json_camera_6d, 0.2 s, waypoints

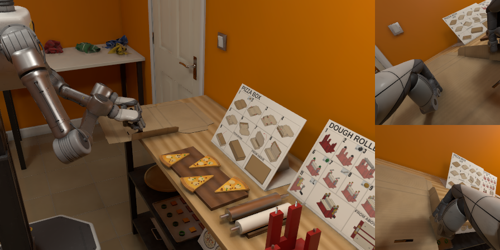R -226 23 1682, 26 72 64, 96 -22 -15, 0, tips 23 48 87, 19 52 134, 6 47 80, -11 43 71. L -261 -28 1856, 38 87 31, -92 40 0, 0, tips 23 -48 86, 19 -52 134, 7 -47 80, -11 -43 71. Base. Camera 810, 0 -90 -44
{"right": {"position": [-0.226, 0.023, 1.682], "rotation": [-0.034, -0.653, 0.756, 0.964, -0.222, -0.149], "gripper": 0.000, "thumb": [0.023, 0.048, 0.087], "index": [0.019, 0.052, 0.134], "middle": [0.006, 0.047, 0.080], "ring": [-0.011, 0.043, 0.071]}, "left": {"position": [-0.261, -0.028, 1.856], "rotation": [0.123, 0.279, -0.952, -0.918, 0.397, -0.002], "gripper": 0.000, "thumb": [0.023, -0.048, 0.086], "index": [0.019, -0.052, 0.134], "middle": [0.007, -0.047, 0.080], "ring": [-0.011, -0.043, 0.071]}, "base": [0.000, 0.000, 0.000]}

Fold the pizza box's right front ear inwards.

{"right": {"position": [-0.222, 0.000, 1.675], "rotation": [-0.034, -0.654, 0.756, 0.964, -0.221, -0.148], "gripper": 0.000, "thumb": [0.022, 0.048, 0.087], "index": [0.018, 0.056, 0.136], "middle": [0.007, 0.047, 0.080], "ring": [-0.011, 0.043, 0.071]}, "left": {"position": [-0.261, -0.021, 1.860], "rotation": [0.133, 0.275, -0.952, -0.920, 0.392, -0.015], "gripper": 0.000, "thumb": [0.023, -0.048, 0.087], "index": [0.019, -0.049, 0.134], "middle": [0.007, -0.047, 0.081], "ring": [-0.011, -0.043, 0.072]}, "base": [0.000, 0.000, 0.000]}
